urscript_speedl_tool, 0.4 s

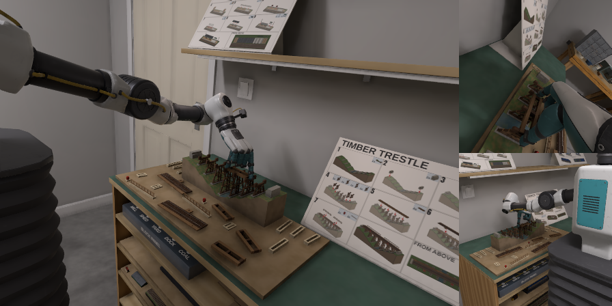R 65 338 828, 1 100 -2, 70 -2 -71, 64, tips 15 -7 125, 15 100 126, 6 45 63, -10 43 56, -22 42 51. Base. Camera 462, 3 32 95, 100 -9 0

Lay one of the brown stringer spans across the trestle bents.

speedl(in_tool([-0.008, 0.009, -0.058, 0.01, 0.01, -0.06]), a=5)
rq_move(120)
set_thumb([0.000, 0.027, -0.001])
set_index([0.000, -0.027, 0.000])
set_middle([0.000, -0.003, 0.028])
set_ring([0.000, -0.008, 0.026])
set_little([0.001, -0.005, 0.023])
set_base([0.000, 0.000, 0.000])
